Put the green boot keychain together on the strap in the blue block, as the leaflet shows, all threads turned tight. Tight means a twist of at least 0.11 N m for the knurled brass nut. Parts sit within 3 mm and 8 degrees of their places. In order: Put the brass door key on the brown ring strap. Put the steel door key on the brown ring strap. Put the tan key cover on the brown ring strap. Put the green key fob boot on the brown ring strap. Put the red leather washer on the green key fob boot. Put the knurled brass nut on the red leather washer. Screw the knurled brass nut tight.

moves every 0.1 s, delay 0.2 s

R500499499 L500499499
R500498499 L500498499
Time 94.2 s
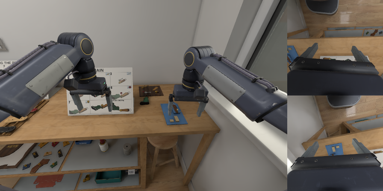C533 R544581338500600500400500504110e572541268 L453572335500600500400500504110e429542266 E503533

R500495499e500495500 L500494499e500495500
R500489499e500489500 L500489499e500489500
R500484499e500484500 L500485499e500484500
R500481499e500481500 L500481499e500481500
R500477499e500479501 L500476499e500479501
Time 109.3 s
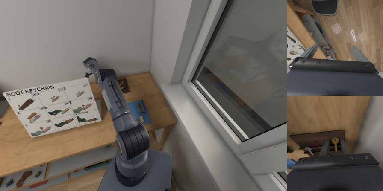C551 R423672423530595509470500595035e453597357 L388565201500600500479500402110e452535165 E423551

R500499499500500500494
hold
hold
R501498498501500501494
hold
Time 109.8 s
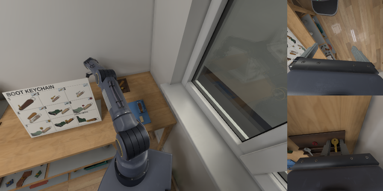C551 R423673423530595509470500595029e453598357 L388565201500600500479500402110e452535164 E423551

R501498499500500500494
hold
R500499499500500500494
hold
hold
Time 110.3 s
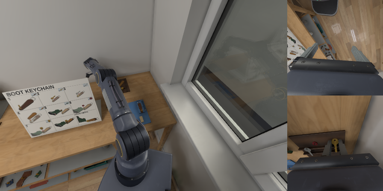C551 R423673423530595510470500595022e453597357 L388565201500600500479500402110e452535164 E423551

R499492498
R497484497
R496470495
R499462492
R515467488
R533481485
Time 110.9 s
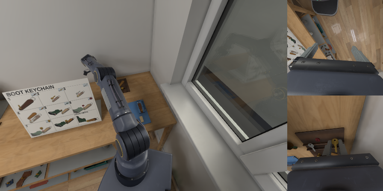C551 R422664422530595510470500595022e453593356 L388565201500600500479500402110e452535164 E423551

R546490483e538456494
R553495481e541459492
R556498479499494501500
R554499478498482503500
R553499475497473505500
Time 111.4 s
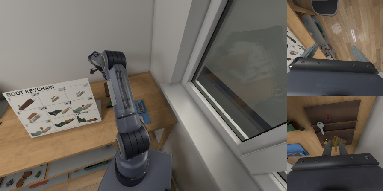C551 R443657414529595511469499595022e469570353 L388565201500600500479500402110e452535164 E423551

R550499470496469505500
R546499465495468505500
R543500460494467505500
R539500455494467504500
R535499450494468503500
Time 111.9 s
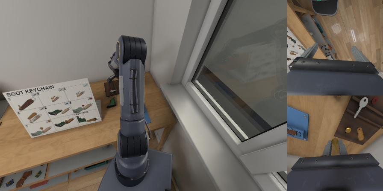C551 R470657399513598516425500566022e491550339 L388565201500600500479500402110e452535165 E423551

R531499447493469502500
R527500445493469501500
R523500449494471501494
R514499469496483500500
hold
